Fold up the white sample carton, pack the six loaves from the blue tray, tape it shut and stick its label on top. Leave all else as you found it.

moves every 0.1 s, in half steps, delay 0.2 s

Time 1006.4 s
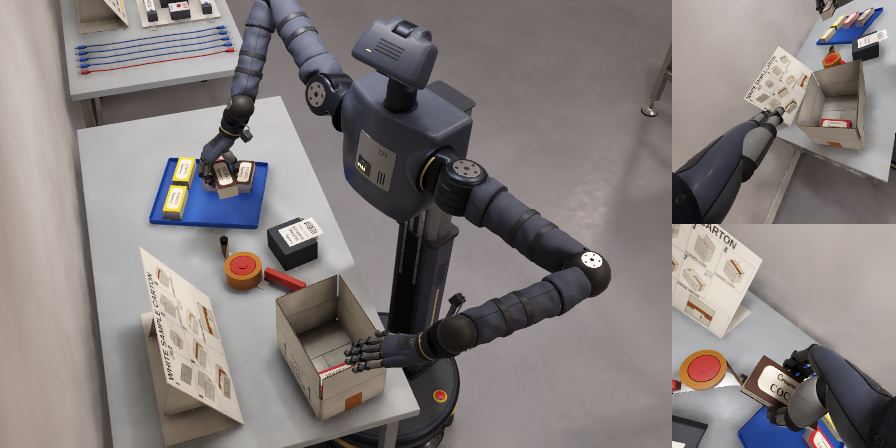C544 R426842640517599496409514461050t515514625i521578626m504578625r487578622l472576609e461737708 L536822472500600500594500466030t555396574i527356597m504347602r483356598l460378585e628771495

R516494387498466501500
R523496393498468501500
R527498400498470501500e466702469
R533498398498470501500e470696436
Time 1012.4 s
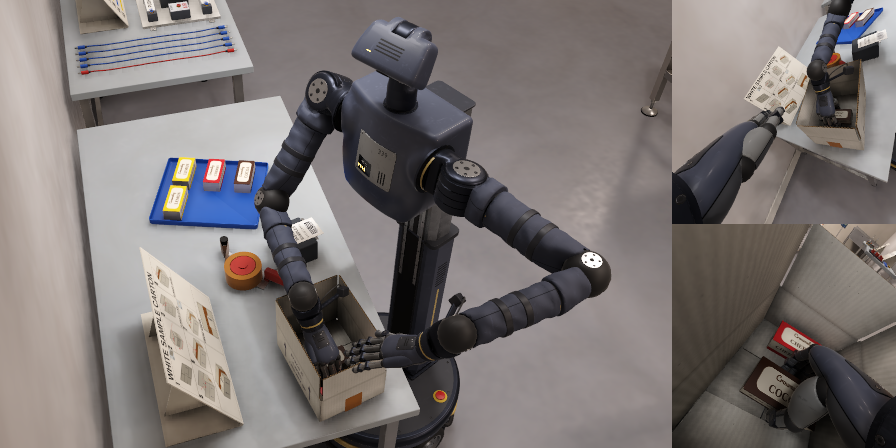C544 R501898527503599517545514412058t515509625i520583626m504582626r488582621l472580609e462837614 L536822472500600500594500466030t555396574i527356597m504347602r483356598l460378585e628771495

R500498500
R500492500
R500482500
R500468500t500501500l500504500
R500452500m500499500
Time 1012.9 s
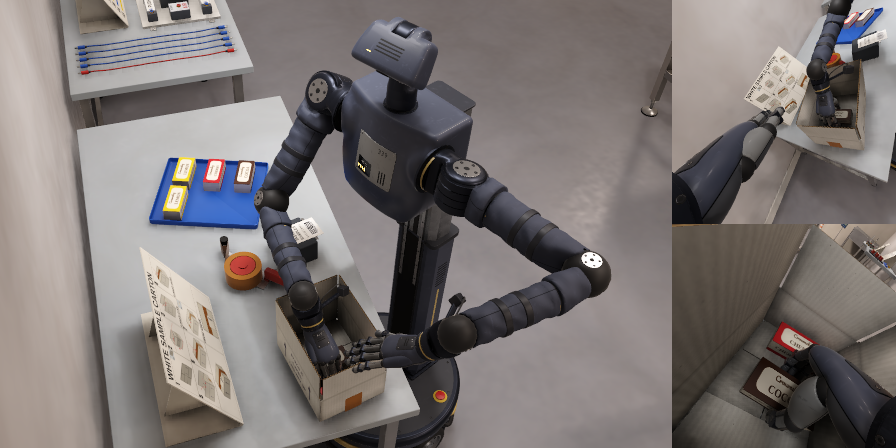C544 R501897527503599517545514412060t515509625i520583626m503584626r488583621l472581609e462837614 L536822472500600500594500466030t555396574i527356597m504347602r483356598l460378585e628771495

R498434501t500502500i501500500r500501500l500504500e477482493
R498420501
R498408501
R501398502
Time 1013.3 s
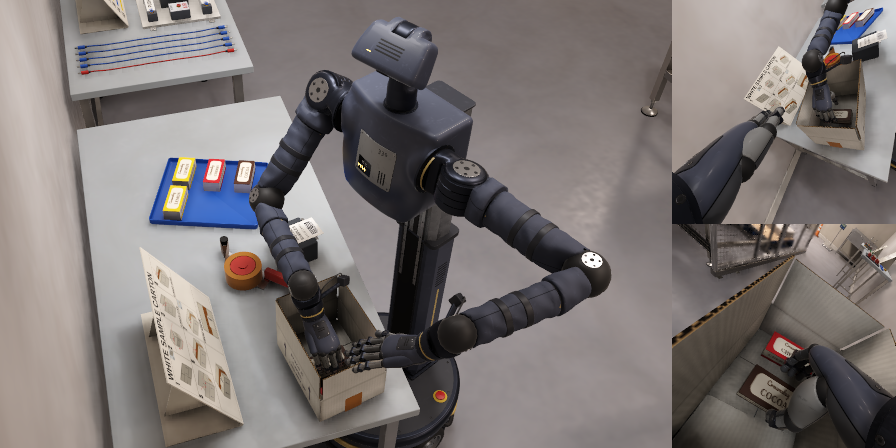C544 R501885527503599516545513412059t515510625i521583626m504583626r488583621l472585609e459835614 L536822472500600500594500466030t555396574i527356597m504347602r483356598l460378585e628771495

R500390500
R500390500
R494396500502498499500
R482406502502494499500
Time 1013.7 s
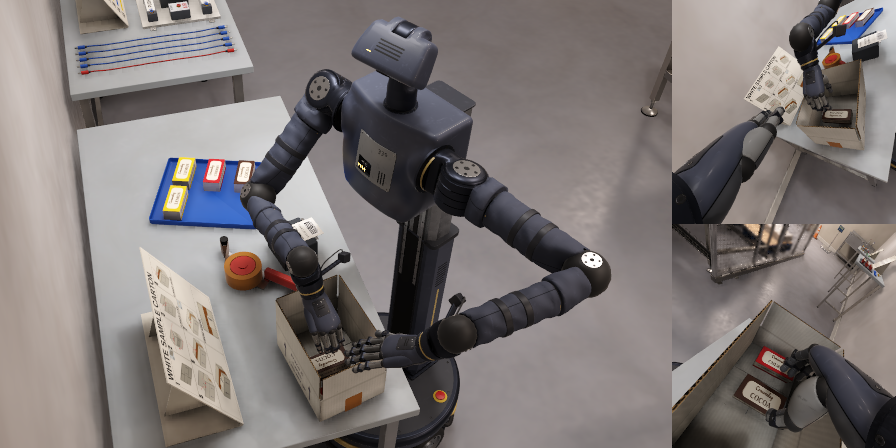C544 R501863527503599516545513412058t515510625i521583626m504583626r488583621l472585609e453829611 L536822472500600500594500466030t555396574i527356597m504347602r483356598l460378585e628771495

R455426509503486501500
R427450516503482501500
R406472521503480501500
R394486530504478501500
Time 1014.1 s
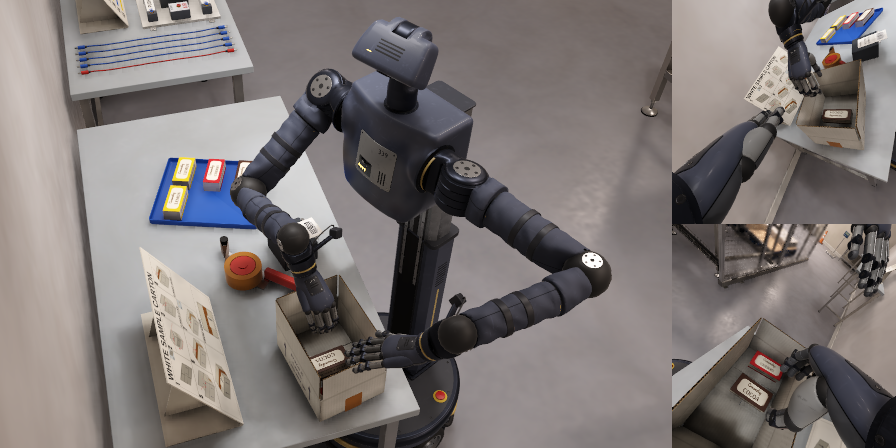C544 R495845529501598517551514415058t515510625i521583626m504583626r488583621l472585609e448822606 L536822472500600500594500466030t555396574i527356597m504347602r483356598l460378585e628771495

R392492537503480501500
R394496542503482501500
R398498549503482501500
R401498557503484501500
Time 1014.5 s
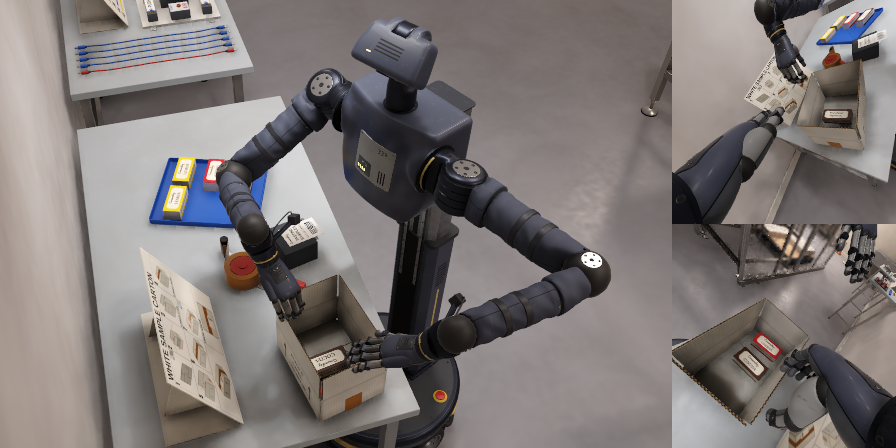C544 R472842535498598519563516424058t515510625i521583626m504583626r488583621l472585609e438816614 L536822472500600500594500466030t555396574i527356597m504347602r483356598l460378585e628771495

R402498561503484501500
R406498564501484502500
R412500570503486501500
R416500577503486501500
